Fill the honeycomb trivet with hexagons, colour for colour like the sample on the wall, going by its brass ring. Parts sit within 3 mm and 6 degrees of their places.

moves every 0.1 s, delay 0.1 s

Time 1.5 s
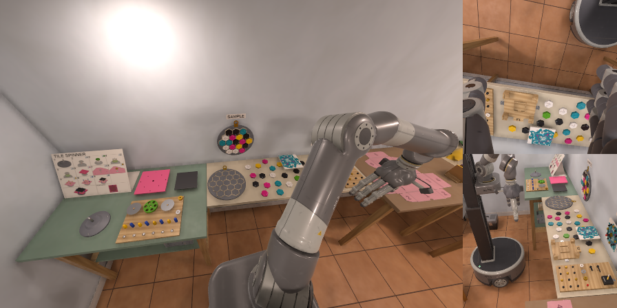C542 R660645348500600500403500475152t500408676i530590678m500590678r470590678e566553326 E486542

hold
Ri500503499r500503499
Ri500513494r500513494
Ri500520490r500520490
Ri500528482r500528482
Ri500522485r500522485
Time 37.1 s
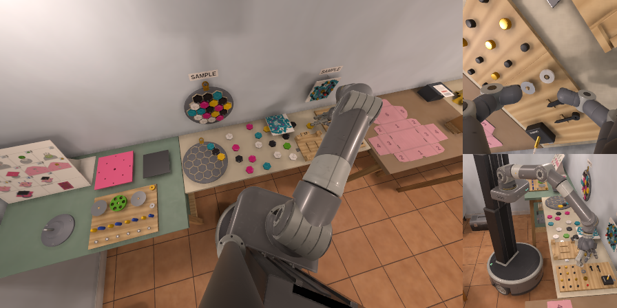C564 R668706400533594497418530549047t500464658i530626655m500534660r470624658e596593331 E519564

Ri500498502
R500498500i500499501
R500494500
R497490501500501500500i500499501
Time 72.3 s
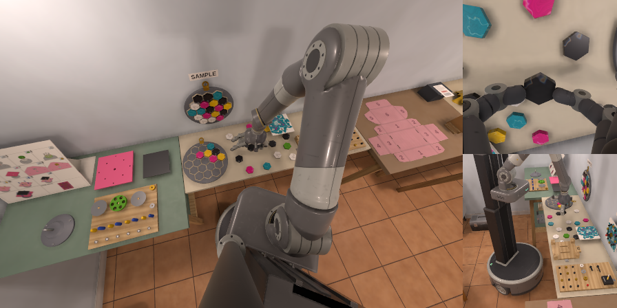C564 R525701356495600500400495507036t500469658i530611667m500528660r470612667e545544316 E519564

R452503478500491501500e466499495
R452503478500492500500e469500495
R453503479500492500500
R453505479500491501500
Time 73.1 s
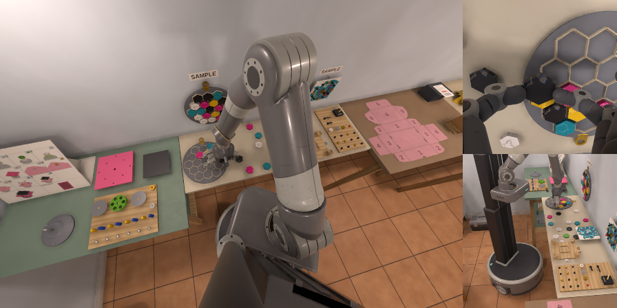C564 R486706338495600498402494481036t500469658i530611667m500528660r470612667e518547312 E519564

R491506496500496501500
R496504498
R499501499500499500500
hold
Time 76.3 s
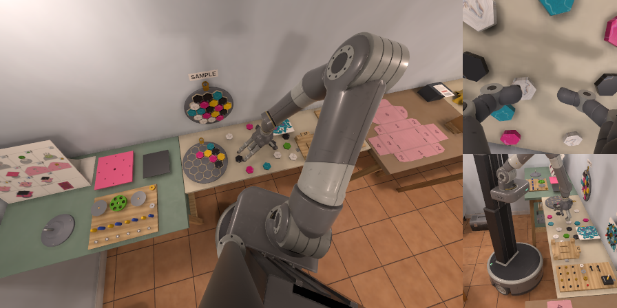C564 R547708364494600502418496443047t500464658i530624657m500534660r470624657e568551321 E519564

R547506520502494500500e534513499
R540507517501493500500e529514500
R531508513501493499500e523513501
R519509508501495499500e514510502
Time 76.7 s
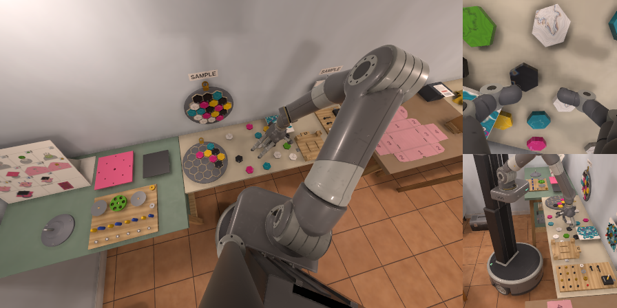C564 R565711372494600503424497435047t500464658i530624657m500534660r470624657e582557320 E519564

R509508504501497500500e506507503
R503504502e501503501
hold
hold
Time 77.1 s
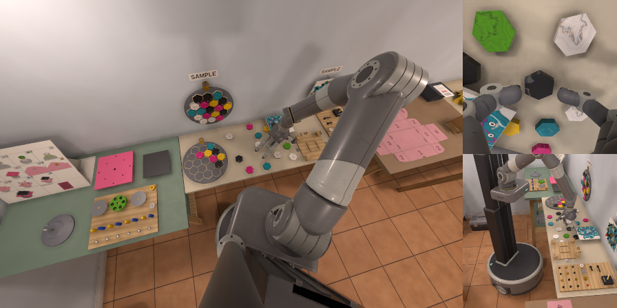C564 R568713373494600504426498433047t500464658i530624657m500534660r470624657e584559321 E519564

hold
R499506500500499500500t500503500m500495500
R499511501t500504500
R499509501m500495500
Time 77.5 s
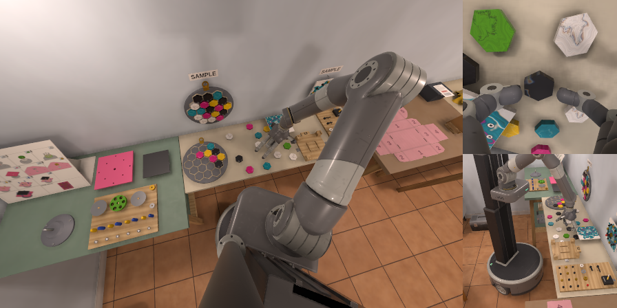C564 R567716373493600503426498432042t500465658i530624657m500531660r470624657e584561322 E519564

Rt500506500m500495500
Rt500506500m500495500
Rt500501500m500499500
Rt500501499i500498502m500497498r500497502
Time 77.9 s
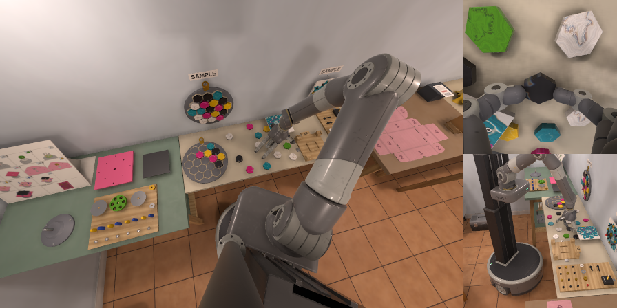C564 R567716373494600504426498432036t500469658i530624657m500528661r470624657e584561323 E519564

R500500500i500494505r500493506
Rt500502499m500496498r500493506
R500498500i500495504m500497499r500494505
R500497500i500495504r500493505
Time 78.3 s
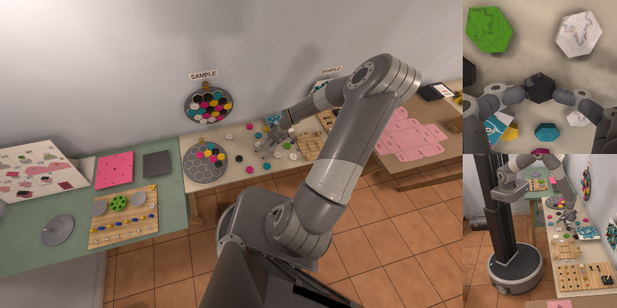C564 R567716373494600504426498432036t500469658i530619662m500528660r470618663e584561323 E519564

R500495500i500494504
R497491500500501500500r500495503
R493487499500503500500
R481486497500504500500i500497502
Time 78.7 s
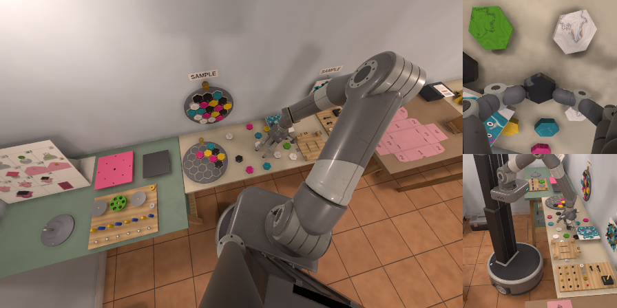C564 R566712373494600504425498434036t500469658i530612666m500528660r470611667e583558321 E519564

R469487496500505500500
R458488496500505500500
R451490494499505500500
R448492494499505500500
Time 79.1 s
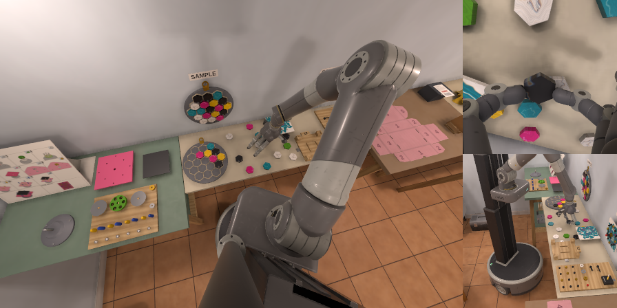C564 R548707371494600504420498440036t500469658i530610668m500528660r470611667e570553321 E519564

R447494494500505500500
R447496494500505500500
R447496494500505500500
R447497494500505501500
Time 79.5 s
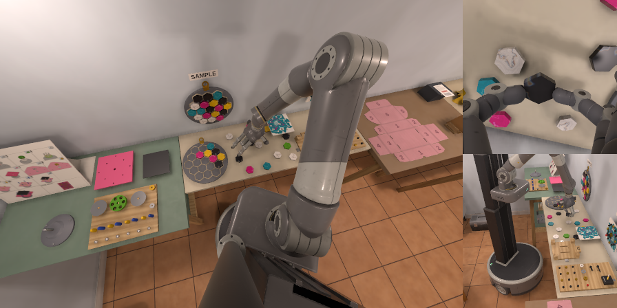C564 R525705368495600505415498447036t500469658i530610668m500528660r470611667e553550322 E519564

R447498494500505501500
R448499494500505500500
R447499494500505500500
R447499494500505500500
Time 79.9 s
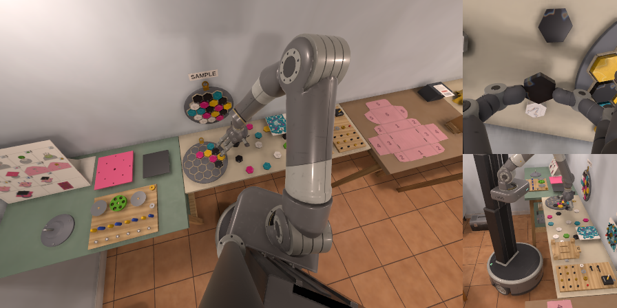C564 R501704366495600505411498454036t500469658i530610668m500528660r470611667e536551322 E519564

R448499494500505500500
R448500494500505501500e461506494
R447501494500505501500e461507494
R447502494500505500500e464510495
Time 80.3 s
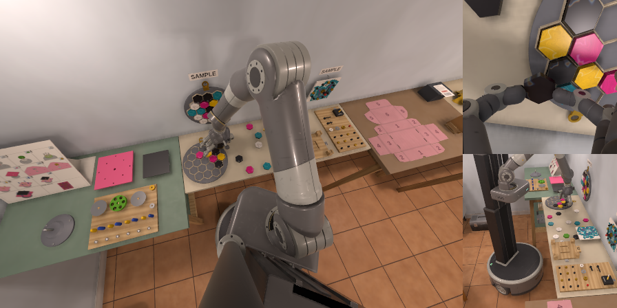C564 R478705363495600505408497461036t500469658i530610668m500528660r470611667e519553320 E519564

R447502494501505500500e466512494
R448504494501505500500
R449504494500505501500
R456506495500505501500
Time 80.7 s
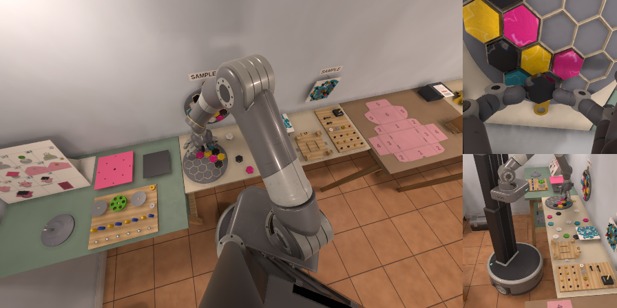C564 R455706360496600506405498469036t500469658i530610668m500528660r470611667e505560317 E519564

R467506496500505500500
R479506497500504500500
R489506499501503501500
hold
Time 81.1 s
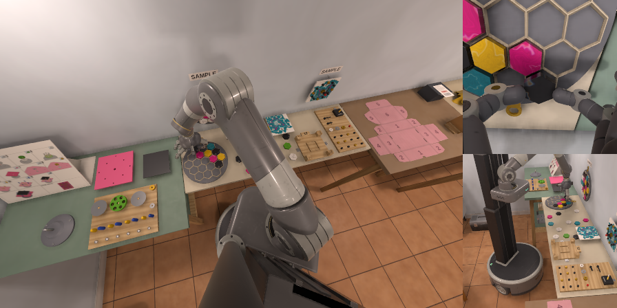C564 R444709359496600506403498475036t500469658i530610668m500528660r470611667e497565316 E519564

R500501500
hold
hold
R500505501499500500500
R501509502
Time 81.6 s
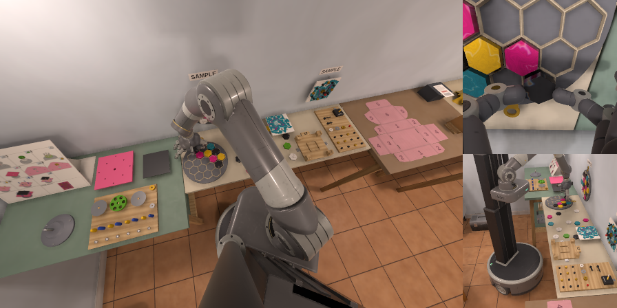C564 R443710359496600507403497475036t500469658i530610668m500528660r470611667e497566316 E519564

R501509502
R500505501
hold
hold
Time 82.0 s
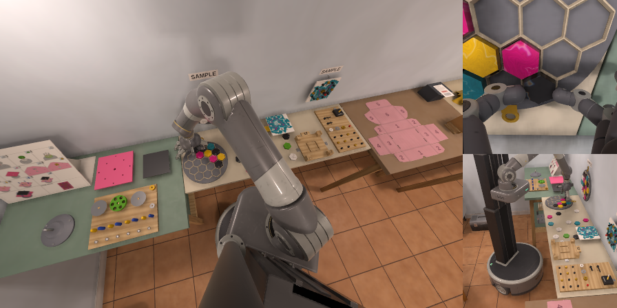C564 R444713360496600506403497476036t500469658i530610668m500528660r470611667e496568318 E519564

Rt500502499m500498500
R500498500t500501500m500499500
R500496500t500499500m500501500
R502493500500499500500t500497500m500502500
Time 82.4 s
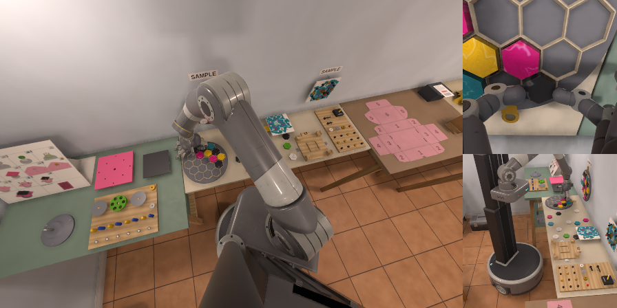C564 R444713360496600506403497476036t500469658i530610668m500528660r470611667e496567317 E519564

R509491498500496499500t500496500m500504500
R518490497499492499500t500495500i500506496m500506500r500506496
R529492494499488500500t500497500i500510493r500510493
R539494492498485500500i500511491r500510493
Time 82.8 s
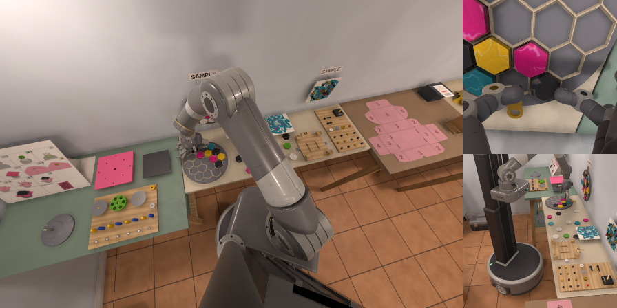C564 R449709359496600505406498467044t500465658i530613666m500532660r470613666e503562318 E519564

R547495491498484500500i500509493r500508494
R551497491499484500500r500505496
R554499489498484499500i500503497
R554500489498485499500i500501499
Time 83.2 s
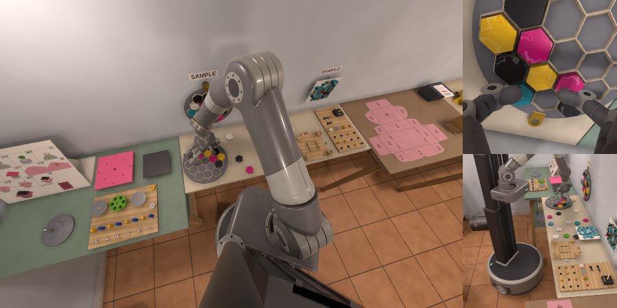C564 R470707355495600502417497445047t500464658i530624658m500534660r470623658e518555320 E519564

R553501490498485499500r500501499
R553503490498485499500
R553505489498485499500i500504496
R551506489498484499500
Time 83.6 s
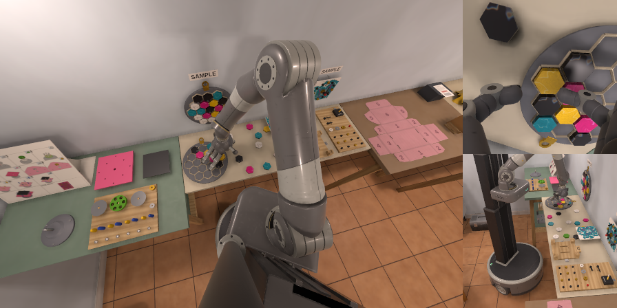C564 R494708350496600499432496427047t500464658i530622659m500534660r470624657e534551322 E519564

R544508492499484499500e524500504
R533509494499485500500i500504496e517503505
R520510496499489499500e511506506
R510509498499493499500e504507505
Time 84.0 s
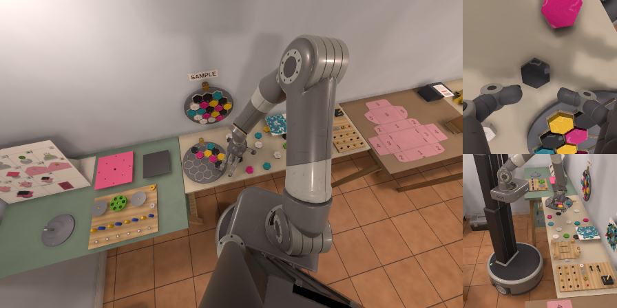C564 R511712347497600496452495413047t500464658i530622660m500534660r470624657e543552324 E519564

R504505499499496499500
hold
R499499500500500500500
hold
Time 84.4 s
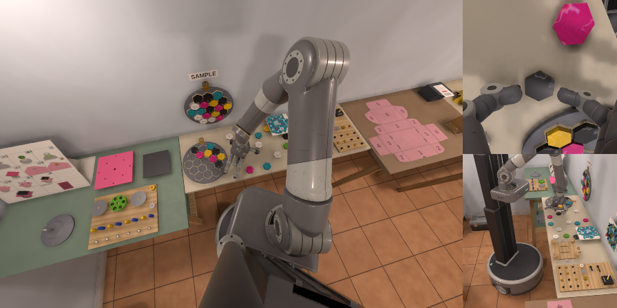C564 R513713346498600495456495410047t500464658i530622660m500534660r470624657e543553325 E519564

R500501500t500503500i500503497m500496500
R500505500t500504500m500495500
R499509500m500495500
R499507500t500506500m500495500
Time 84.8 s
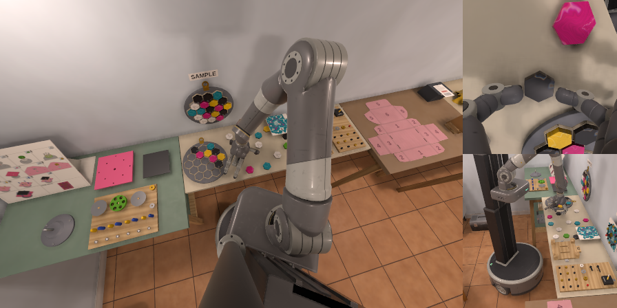C564 R513716346498600495456495410040t500467658i530621660m500530660r470624657e542555326 E519564

Rt500505500m500495500
Rt500505500m500495500
Rt500500499i500503497m500498499r500499501
Rt500500499i500500499m500497498r500495504
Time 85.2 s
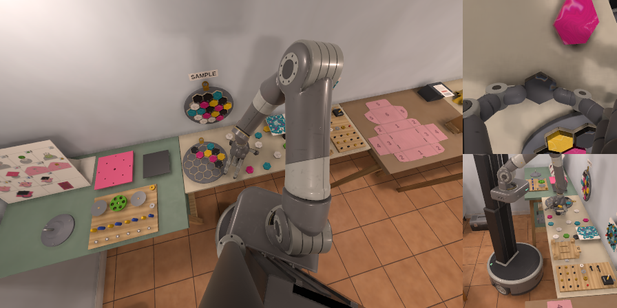C564 R512716346498600495456495410036t500470658i530621660m500528661r470624657e542555326 E519564

Ri500498501r500493506
R500499500t500502500i500498501m500496499r500493506
Rr500493506
R500497500t500502499i500502498r500495504
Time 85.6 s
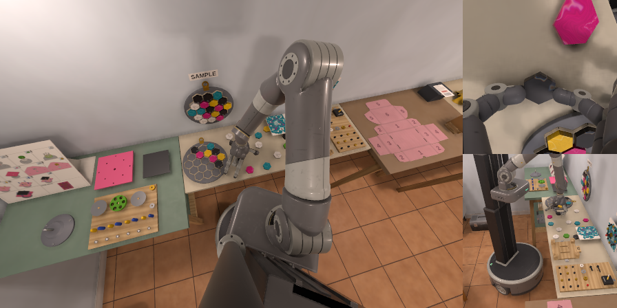C564 R512716346498600495456495410036t500469658i530613667m500528660r470617663e542555326 E519564

R500495500r500498501
R499491500r500501499
R495487501500499501500i500505496r500500499
R485485504500497501500r500497502
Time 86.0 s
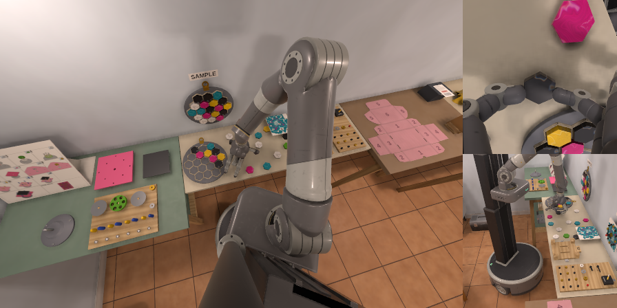C564 R511712346497600495457495410036t500469658i530611668m500528660r470615665e544552324 E519564

R474485508500497500500
R464488511500497499500
R456491513500496500500
R453493514500497500500
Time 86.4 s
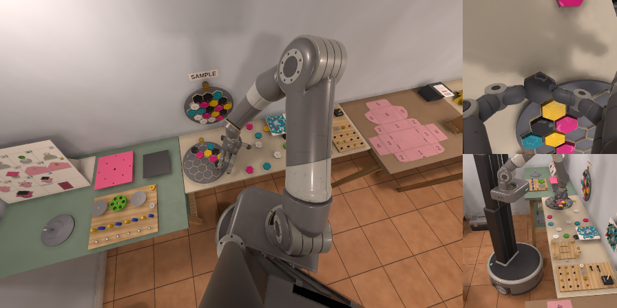C564 R497707351498600495462495408036t500469658i530612667m500528660r470612667e539553324 E519564

R453495514500497500500
R453497514500496500500r500499501
R453499514500497500500
R453501514501497501500
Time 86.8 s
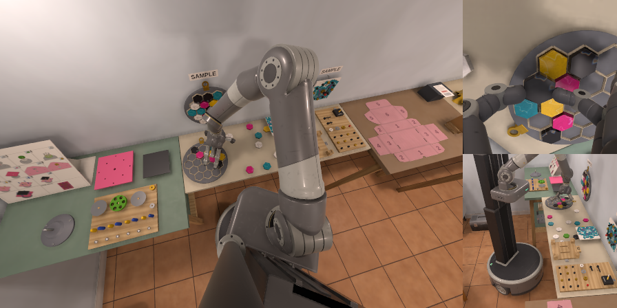C564 R476705357499600495466494406036t500469658i530612667m500528660r470611668e528559327 E519564

R455503513501496501500
R462504511
R470506509501497500500r500501499
R481506506501497501500
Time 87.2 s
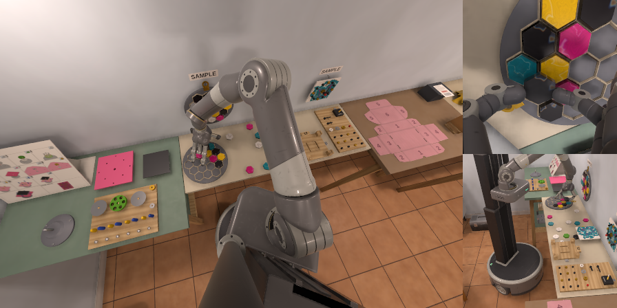C564 R458707362499600495471495405036t500469658i530612667m500528660r470611668e519567330 E519564

R490506503500498501500
Rr500499500
R500501500
hold
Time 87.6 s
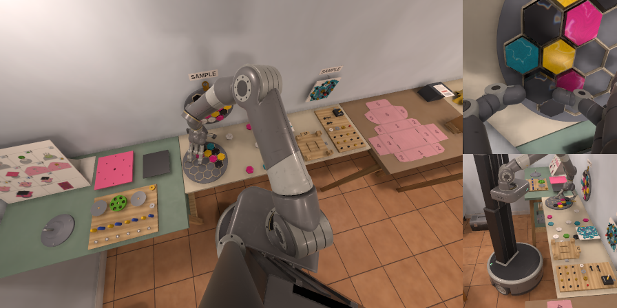C564 R456709363498600495472495404036t500469658i530612667m500528660r470610668e517570331 E519564

hold
hold
R500505500
R500510500
R500510500
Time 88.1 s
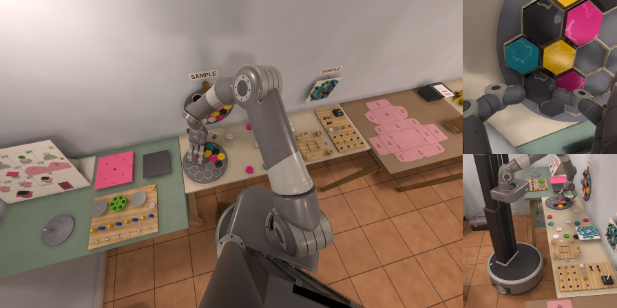C564 R456710363498600495472495404036t500469658i530612667m500528660r470610668e517571331 E519564

R500506501
R500502500
hold
hold
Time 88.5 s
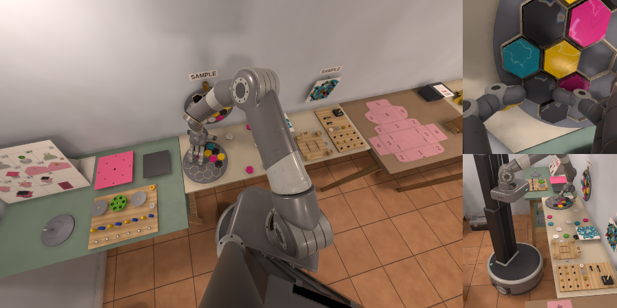C564 R456713363498600495472495404036t500469658i530612667m500528660r470610668e516573332 E519564

R500500500500500499500t500501500i500502498m500498499
R500499500t500501500i500501500m500499500
R500496500t500498500m500502500
R502493499t500497500m500503500
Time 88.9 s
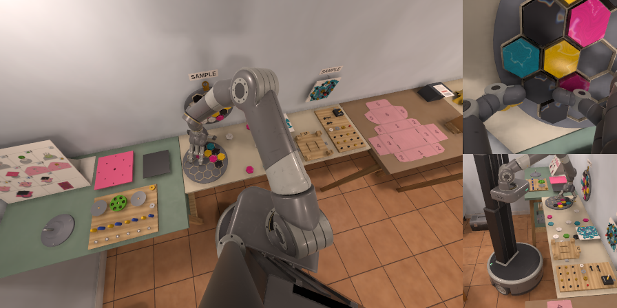C564 R456712363499600495472495404036t500469658i530611668m500528660r470610668e516572331 E519564

R508491496500502500500t500495500i500502499m500506500r500501499
R516491492500505500500i500507495r500507495
R526492488501507500500i500509493m500504500r500510493
R535494483500509500500i500509493r500509493e514475489
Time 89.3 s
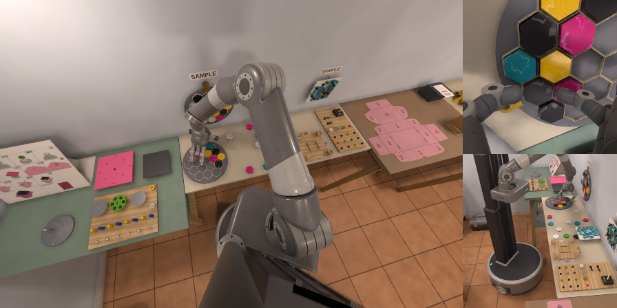C564 R462708360499600496466496406046t500464658i530617664m500533660r470615664e520565329 E519564

R542495479500510500500i500506494r500508494e517474488
R546496478500509500500i500505496r500506496
R548498477500509499500
R549499477500509499500
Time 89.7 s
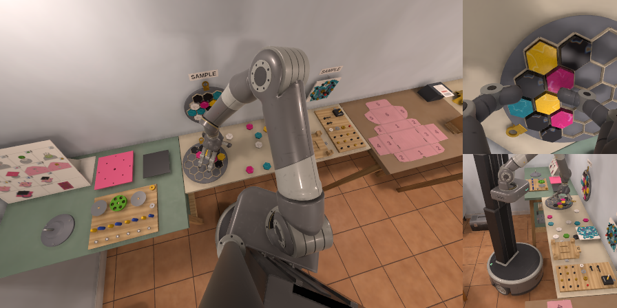C564 R482707351498600497453496412047t500464658i530624658m500534660r470625657e528554323 E519564

R548500476500509499500
R548501477500509499500r500502498
R547502477500509500500
R547503477500510500500
